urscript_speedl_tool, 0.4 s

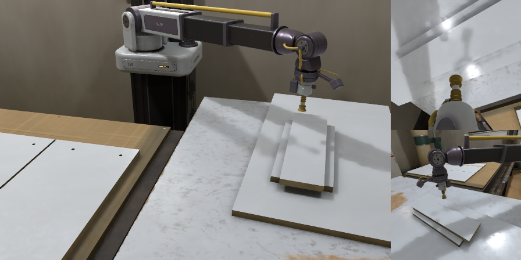R 312 482 1038, 0 100 0, -51 0 -86, 40. Camera 621, 0 47 88, 100 0 0

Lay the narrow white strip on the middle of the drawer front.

speedl(in_tool([-0.008, -0.004, -0.013, 0.00, 0.00, 0.00]), a=5)
rq_move(0)
